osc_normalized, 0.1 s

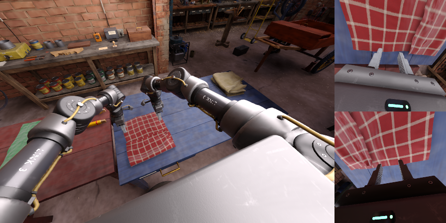R 592 -145 848, -24 0 -97, 97 0 -24, 45. L 585 102 845, -24 0 -97, -97 -1 24, 44. Base. Camera 121 -27 1506, 58 -23 -78, -36 -93 0

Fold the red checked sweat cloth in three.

[0.081, 0.001, 0.039, 0.006, -0.066, -0.002, 0.19, 0.074, -0.002, 0.042, 0.002, -0.072, -0.002, 0.21, 0.000, 0.000, 0.000]
